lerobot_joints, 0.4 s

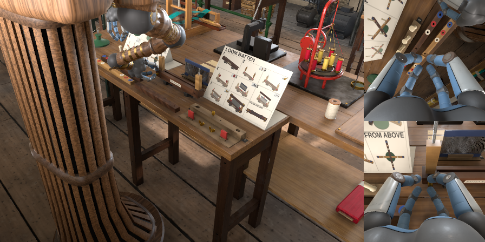R joints -17 64 -114 76 14 -95 -99, 634 233 927, 86 -14 -49, -45 -64 -62, 31, tips 0 -25 179, 24 0 178, -1 26 179, -25 0 179. L joints 74 85 -100 111 82 -82 110, 594 449 1093, 0 0 -100, -30 -95 0, 23, tips 0 22 179, 21 0 178, 0 -21 178, -21 0 178. Torso joints 508. Base. Camera -672 -1019 1821, 64 51 -57, 63 -78 1
{"right_j1.pos": -17.3, "right_j2.pos": 63.7, "right_j3.pos": -114.3, "right_j4.pos": 76.4, "right_j5.pos": 13.8, "right_j6.pos": -95.2, "right_j7.pos": -99.0, "right_grip.pos": 16, "right_thumb_x.pos": 0.0, "right_thumb_y.pos": -24.8, "right_thumb_z.pos": 178.9, "right_index_x.pos": 24.3, "right_index_y.pos": -0.2, "right_index_z.pos": 178.3, "right_middle_x.pos": -1.5, "right_middle_y.pos": 25.6, "right_middle_z.pos": 178.8, "right_ring_x.pos": -25.2, "right_ring_y.pos": 0.0, "right_ring_z.pos": 179.2, "left_j1.pos": 74.3, "left_j2.pos": 85.5, "left_j3.pos": -100.5, "left_j4.pos": 110.5, "left_j5.pos": 81.7, "left_j6.pos": -81.8, "left_j7.pos": 109.7, "left_grip.pos": 12, "left_thumb_x.pos": 0.0, "left_thumb_y.pos": 21.7, "left_thumb_z.pos": 178.8, "left_index_x.pos": 21.1, "left_index_y.pos": 0.1, "left_index_z.pos": 178.4, "left_middle_x.pos": 0.0, "left_middle_y.pos": -21.3, "left_middle_z.pos": 178.4, "left_ring_x.pos": -21.1, "left_ring_y.pos": 0.1, "left_ring_z.pos": 178.4, "t1.pos": 507.7, "forward.pos": 0.0, "left.pos": 0.0, "turn_left.pos": 0.0}

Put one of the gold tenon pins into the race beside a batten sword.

{"right_j1.pos": -15.9, "right_j2.pos": 65.8, "right_j3.pos": -114.1, "right_j4.pos": 84.9, "right_j5.pos": 15.8, "right_j6.pos": -101.2, "right_j7.pos": -98.1, "right_grip.pos": 12, "right_thumb_x.pos": 0.0, "right_thumb_y.pos": -21.7, "right_thumb_z.pos": 177.9, "right_index_x.pos": 20.4, "right_index_y.pos": -0.2, "right_index_z.pos": 177.3, "right_middle_x.pos": -0.4, "right_middle_y.pos": 20.7, "right_middle_z.pos": 177.1, "right_ring_x.pos": -20.2, "right_ring_y.pos": 0.0, "right_ring_z.pos": 177.1, "left_j1.pos": 74.3, "left_j2.pos": 85.6, "left_j3.pos": -100.4, "left_j4.pos": 110.7, "left_j5.pos": 81.8, "left_j6.pos": -81.9, "left_j7.pos": 109.8, "left_grip.pos": 12, "left_thumb_x.pos": 0.0, "left_thumb_y.pos": 21.7, "left_thumb_z.pos": 178.4, "left_index_x.pos": 21.5, "left_index_y.pos": 0.0, "left_index_z.pos": 178.5, "left_middle_x.pos": 0.0, "left_middle_y.pos": -21.7, "left_middle_z.pos": 178.6, "left_ring_x.pos": -21.5, "left_ring_y.pos": 0.0, "left_ring_z.pos": 178.5, "t1.pos": 506.9, "forward.pos": 0.2, "left.pos": 0.0, "turn_left.pos": 0.0}
